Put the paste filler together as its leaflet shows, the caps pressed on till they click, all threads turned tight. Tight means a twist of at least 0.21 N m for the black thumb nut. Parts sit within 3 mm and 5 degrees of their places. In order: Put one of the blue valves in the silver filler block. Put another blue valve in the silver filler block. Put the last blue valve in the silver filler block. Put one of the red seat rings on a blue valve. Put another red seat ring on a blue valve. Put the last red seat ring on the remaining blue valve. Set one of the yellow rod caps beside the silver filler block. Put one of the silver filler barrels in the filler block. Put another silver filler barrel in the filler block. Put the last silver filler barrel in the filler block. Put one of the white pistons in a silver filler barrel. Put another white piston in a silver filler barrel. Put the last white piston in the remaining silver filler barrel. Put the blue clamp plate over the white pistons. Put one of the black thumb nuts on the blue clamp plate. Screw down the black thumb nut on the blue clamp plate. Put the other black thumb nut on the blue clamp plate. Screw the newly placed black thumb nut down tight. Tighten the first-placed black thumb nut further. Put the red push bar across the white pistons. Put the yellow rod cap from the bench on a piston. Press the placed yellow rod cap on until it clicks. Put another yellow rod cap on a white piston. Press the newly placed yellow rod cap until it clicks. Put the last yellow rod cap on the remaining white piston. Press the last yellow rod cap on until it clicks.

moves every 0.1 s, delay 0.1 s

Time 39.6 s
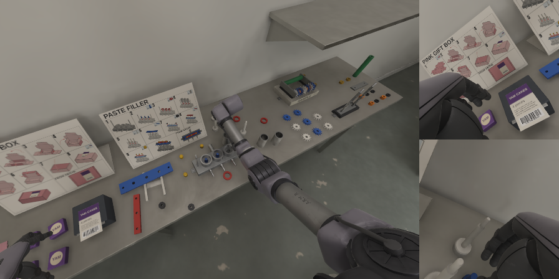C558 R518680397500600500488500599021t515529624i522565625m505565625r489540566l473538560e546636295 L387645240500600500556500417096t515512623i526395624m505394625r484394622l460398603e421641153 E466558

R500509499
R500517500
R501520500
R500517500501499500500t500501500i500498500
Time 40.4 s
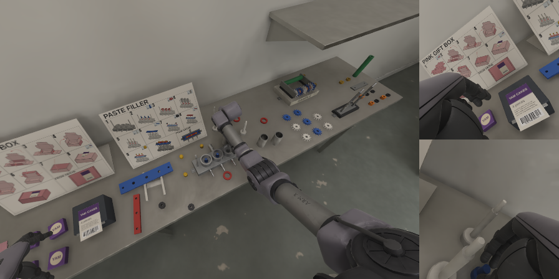C558 R518690397500600500487500599013t515532624i522560625m505561625r489540566l473538560e545637295 L387645240500600500556500417096t515512623i526395624m505394625r484394622l460398603e421641153 E466558

Rt500504500i500495500m500496500
Rt500504500i499495500m500496500
Rt500499500i500499500m500496501
Rm500496501
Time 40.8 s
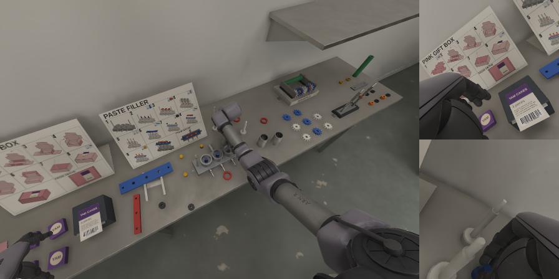C558 R518690397500600500487500599008t515534625i521557626m505557625r489540566l473538560e545637295 L387645240500600500556500417096t515512623i526395624m505394625r484394622l460398603e421641153 E466558

Rm500495500
Rt501503499i500497499m500499499
R500497500t501510497i500494498m500498498r500500499l500500499
R500492500t501513497i499493498m500497498r500500497l500500497
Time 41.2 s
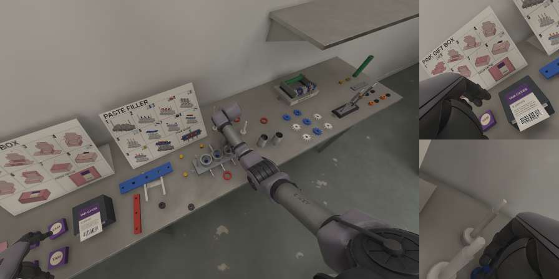C558 R518689397500600500487500599006t515534624i521556625m505554625r489540566l473538559e546637295 L387645240500600500556500417096t515512623i526395624m505394625r484394622l460398603e421641153 E466558

R500483500t501513497m500496498
R501479500t501512497i499493498m500495498r500500497
R501484500i499492497r500500497l500500498
R500494500l500500498
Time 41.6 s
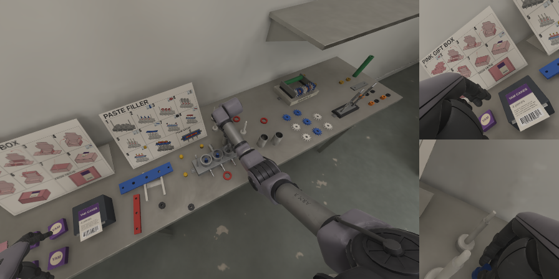C558 R518683397500600500487500599004t515536624i521556626m505554625r489540561l473538556e547637295 L387645240500600500556500417096t515512623i526395624m505394625r484394622l460398603e421641153 E466558

Rr500500497l500500498
Rr500501497l500500498
R500499500
R500493497500498500500r500501497l500501498
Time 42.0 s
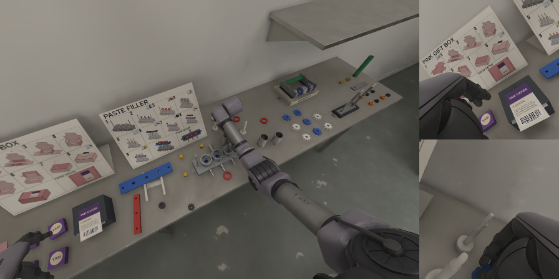C558 R518683397500600500487500599004t514536624i521556626m505554625r488541558l473538554e546637295 L387645240500600500556500417096t515512623i526395624m505394625r484394622l460398603e421641153 E466558

R501485494500495500500
R502478486500490501500
R503476478500484501500r500501499l500501498
R504474468500477501500t502512496
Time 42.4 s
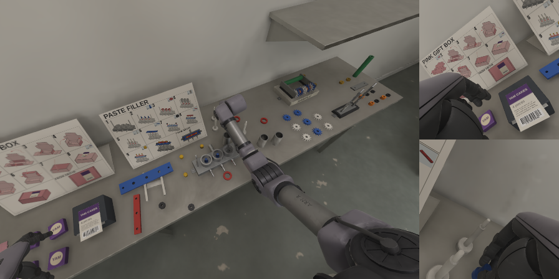C558 R519673390499600501470499595004t514536624i521556626m505554625r488542556l472539552e552641292 L387645240500600500556500417096t515512623i526395624m505394625r484394622l460398603e421641153 E466558

R505474462499472501500t502514495i499491497m500494497r500501499
R505476459499470501500t502516494i499490496l500501499
R505480460499470502500m500493496r500501500
R505484458499469502500
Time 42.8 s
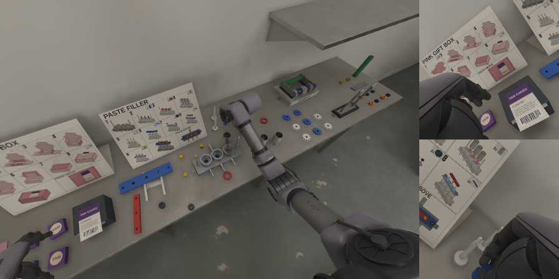C558 R521665375498600500437498578004t514536624i521555626m505554625r488543555l472540551e568645287 L387645240500600500556500417096t515512623i526395624m505394625r484394622l460398603e420641153 E466558

R506487458499469502500
R505493459498469502500
R504498460498470502500
R504506463499472502500
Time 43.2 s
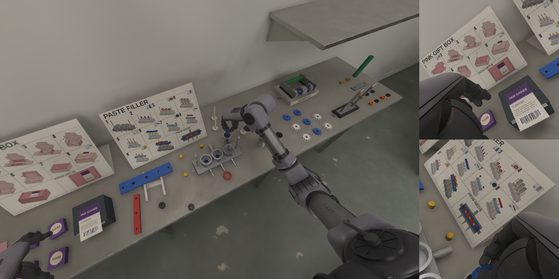C558 R523661356496600499408497539004t514536624i521555626m505554625r488543556l472540550e585643285 L387645240500600500556500417096t515512623i526395624m505394625r484394622l460398603e420641153 E466558

R504515467499476502500
R503522477499483501500
R501524488499490501500
R500521495t502514496m500495498
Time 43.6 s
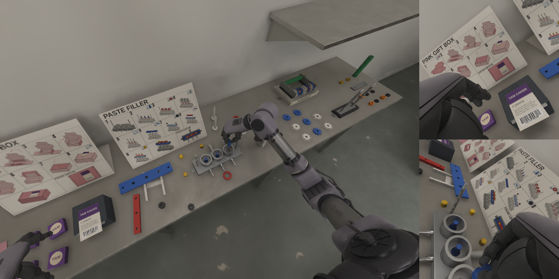C558 R524669347496600497402496519004t514536624i521555626m505554625r488543556l472540550e592644281 L387645240500600500556500417096t515512623i526395624m505394625r484394622l460398603e420641153 E466558

R500515498t502511496i499492497m500496498
hold
R500503500
hold
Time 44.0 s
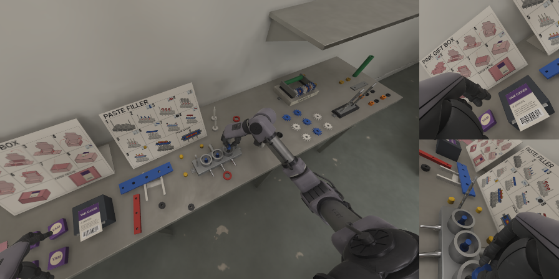C558 R524673347495600497402496518004t515535624i521555625m505554625r488543556l472540550e591645280 L387645240500600500556500417096t515512623i526395624m505394625r484394622l460398603e421641153 E466558

hold
R500506500
R500511500499500500500
R500514500
R500513501
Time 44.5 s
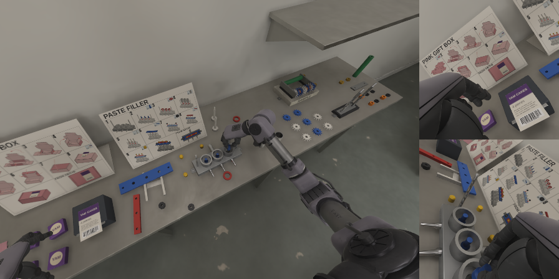C558 R524677347495600496402496518004t515535624i521555625m505554625r488543556l472540550e590646279 L387645240500600500556500417096t515512623i526395624m505394625r484394622l460398603e421641153 E466558

R501512500
R501510500m500497499
R500507500500500501500
R499505500
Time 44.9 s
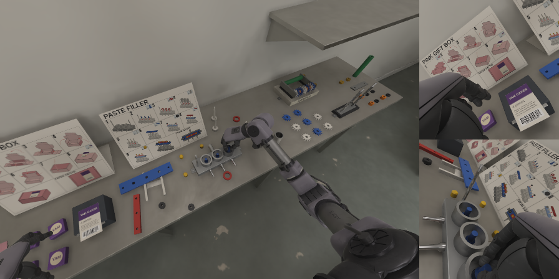C558 R524681347495600496402496518004t515536624i521555626m505554625r488543556l472540550e589647278 L387645240500600500556500417096t515512623i526395624m505394625r484394622l460398603e421641153 E466558

R500503500
hold
hold
Rt501509498i500494498m500497499
Rt500503499i500498499m500499499
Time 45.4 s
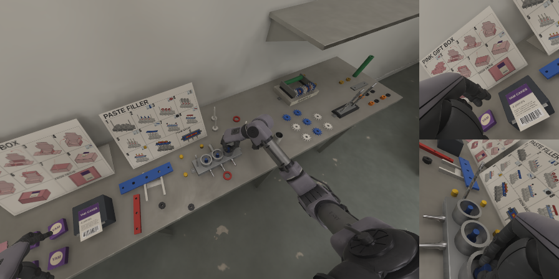C558 R524682347495600496402495518004t515536624i521555626m505554625r488543556l472540550e589647277 L387645240500600500556500417096t515512623i526395624m505394625r484394622l460398603e421641153 E466558

Rt500499500i500501500m500501500
hold
Rt500499500i500501500m500501500
Ri500501500m500502500
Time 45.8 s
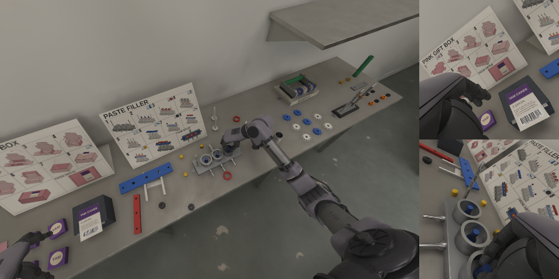C558 R524682347495600496402495518007t514534624i521557626m505555625r488543556l472540550e589647277 L387645240500600500556500417096t515512623i526395624m505394625r484394622l460398603e421641153 E466558

Rt500498500i500503500m500503500
Rm500504500
hold
hold
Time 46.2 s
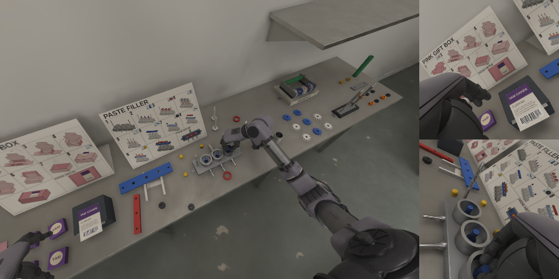C558 R524682347495600496402495518010t514533624i522559626m505557624r488543556l472540550e589647277 L387645240500600500556500417096t515512623i526395624m505394625r484394622l460398603e421641153 E466558

R500499500t500497500m500504501
R500493500t501493500i501506500m500511501r500499503l500499503
R500486499t501488500i501509500m500516501r500499505l500499504
R499481490500498499500t501486500i501511499m500515500r500499505l500499505
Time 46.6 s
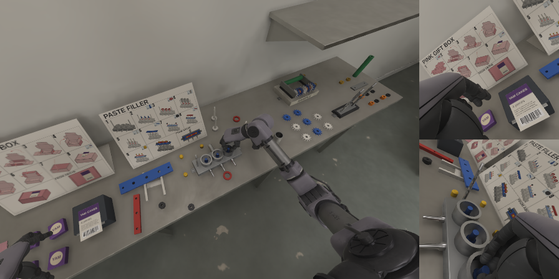C558 R524680347495600496402495518019t515529624i522562626m505563625r488543557l472540552e590646278 L387645240500600500556500417096t515512623i526395624m505394625r484394622l460398603e421641153 E466558

R498481479501497499500t500488500i501511500m500510500r500499505l500499505
R497488463502495498500t500490500i501511500m500508500r500499505l500499504
R497498453502494498500i501508500r500498504l500499504
R497508451501494498500t500498500m500503500r500499503l500499502
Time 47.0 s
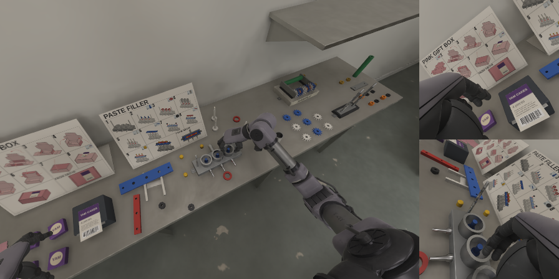C558 R523674336497600498401497513047t515515624i523576626m505578625r489541564l473538558e595648271 L387645240500600500556500417096t515512623i526395624m505394625r484394622l460398603e421641153 E466558

R497514457501494498500
R497519468501495498500
R498522478501497499500
R499520488
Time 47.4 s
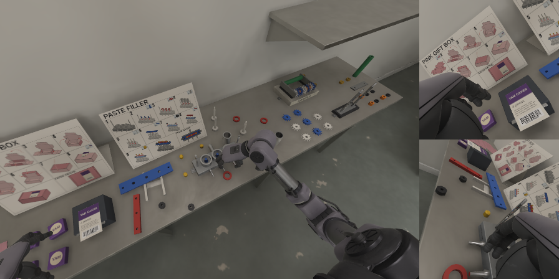C558 R522681319500600500400500505050t515514624i523579625m505579625r489540566l473538559e593653258 L387645240500600500556500417096t515512623i526395624m505394625r484394622l460398603e421641153 E466558

R500516495
R500509499
hold
hold
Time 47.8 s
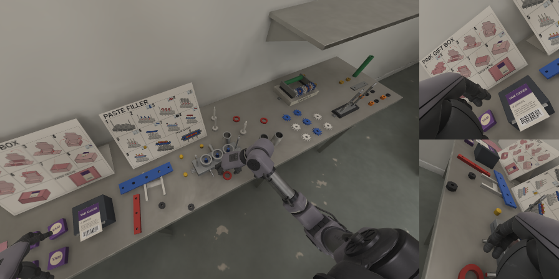C558 R522686317500600500400500505050t515514624i523579625m505579625r489540566l473538559e592654255 L387645240500600500556500417096t515512623i526395624m505394625r484394622l460398603e421641153 E466558

hold
R500509501
R500517501
R500519500
R500517499t500503500i500498500m500498500
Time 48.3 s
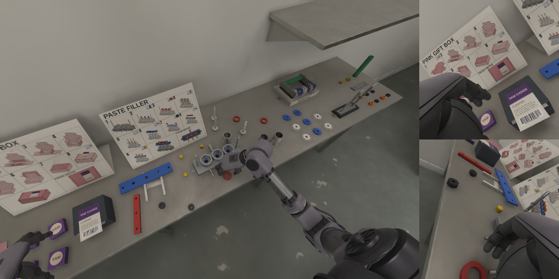C558 R522691318500600500400500505050t515514624i523579625m505579625r489540566l473538559e590655253 L387645240500600500556500417096t515512623i526395624m505394625r484394622l460398603e421641153 E466558

R500514500t500506500i500495500m500495500
R500510500
R500506500t500504500i500495500m500495500
Rt500504500i500496500m500495500
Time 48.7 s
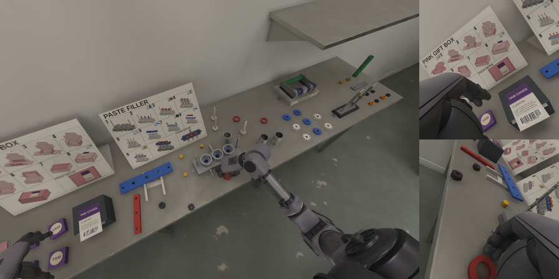C558 R522695318500600500400500505041t515519624i523575625m505575625r489540566l473538559e589656251 L387645240500600500556500417096t515512623i526395624m505394625r484394622l460398603e421641153 E466558

Ri500496500m500495500
Rt500499500i500496500m500495500
Rt500501500i500499500m500499500
Rt500506499i500498499m500498499r500500498l500500499
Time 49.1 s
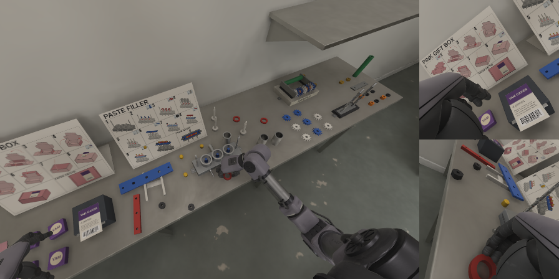C558 R522695318500600500400500505038t515518624i523571625m505570625r489540566l473538559e589656251 L387645240500600500556500417096t515512623i526395624m505394625r484394622l460398603e421641153 E466558

Rt500511499r500500497l500500497
R500500500t500510499m500498499
R499497500i500497500m500497499r500500497
R499492500t501508499i500495500m500495499r500500497l500500498
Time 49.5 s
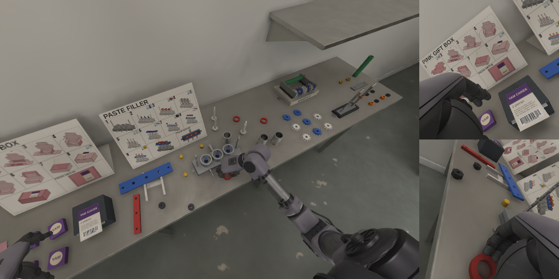C558 R522695318500600500400500505036t515521624i523572625m505572625r489540562l473538556e589656251 L387645240500600500556500417096t515512623i526395624m505394625r484394622l460398603e421641153 E466558

R500483500t501506499l500500498
R501478500t501505499i500496499m500496499r500500497l500500498
R500485501m500497499l500501498
R500495500r500501498
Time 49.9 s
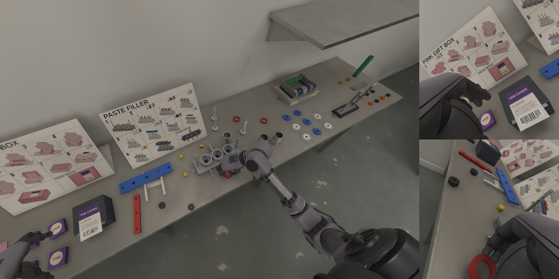C558 R522688318500600501400500505036t515520624i523571625m505570625r489540559l473538554e591655254 L387645240500600500556500417096t515512623i526395624m505394625r484394622l460398603e421641153 E466558

Ri500498500
hold
hold
hold
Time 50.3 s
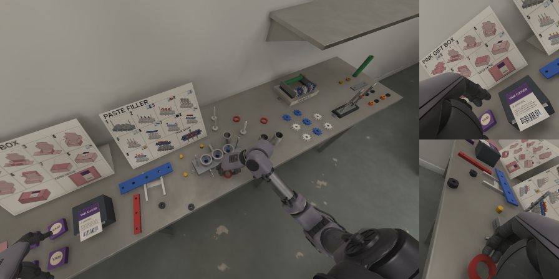C558 R522688318500600500400500505036t515520624i523572625m505571625r488541558l473539553e591655254 L387645240500600500556500417096t515512623i526395624m505394625r484394622l460398603e421641153 E466558

R500493502
R500485506
R500478515500502499500
R498476523500505499500
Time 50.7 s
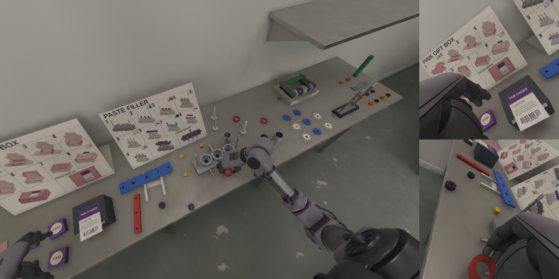C558 R522681322501600500400501507036t515520624i523572625m505571625r488541558l473539553e592653258 L387645240500600500556500417096t515512623i526395624m505394625r484394622l460398603e421641153 E466558

R493475532500509500500
R485475538500512500500
R472479534500515499500
R460486523501517499500
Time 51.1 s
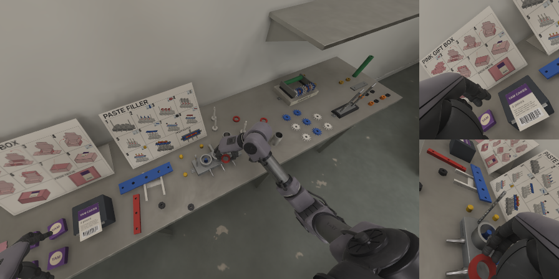C558 R516673335501600500402501522036t515520624i523572625m505571625r488541558l473539553e580653268 L387645240500600500556500417096t515512623i526395624m505394625r484394622l460398603e421641153 E466558

R455496507501516499500t500507499i500496499r500501500l500501499
R458504495501513499500t500508499r500501499
R467510489500509499500m500497499r500501498
R478512489500505500500l500501499
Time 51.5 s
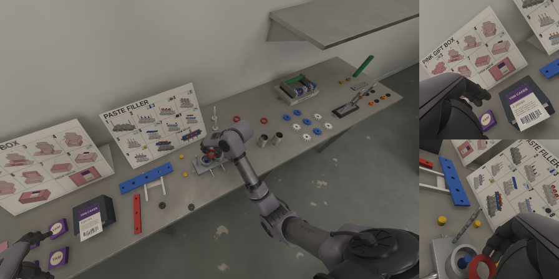C558 R499673335502600499408502540036t515520624i523571625m505571625r488542557l472539552e552657261 L387645240500600500556500417096t515512623i526395624m505394625r484394622l460398603e421641154 E466558

R489512493501502500500
R496512497
R499507499
hold
